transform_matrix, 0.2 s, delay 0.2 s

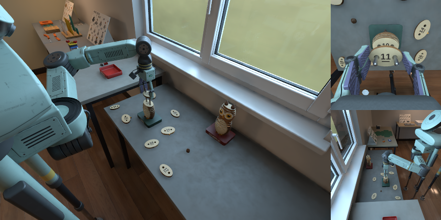R 649 116 192, 0 -1 -100, -18 -98 0, 65. Base. Camera 186 -438 697, 55 51 -66, 68 -73 1
matrix: 0.984 -0.176 0.005 0.649 -0.176 -0.984 -0.005 0.116 0.006 0.004 -1.000 0.192; gripper: 0.065
base: 0.000 0.000 0.000

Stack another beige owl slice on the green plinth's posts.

matrix: 0.984 -0.177 0.005 0.649 -0.177 -0.984 -0.005 0.116 0.006 0.004 -1.000 0.140; gripper: 0.075
